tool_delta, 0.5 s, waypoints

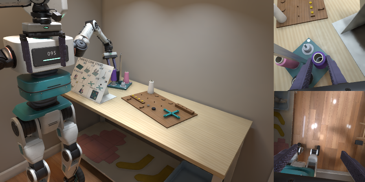R -343 244 776, 0 100 0, -64 0 -77, 128. L -178 551 1742, 29 88 -39, -81 1 -59, 40. Base. Camera 701, 2 39 92, 100 -6 0

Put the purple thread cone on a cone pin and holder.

R500500500 L483501531500500500490
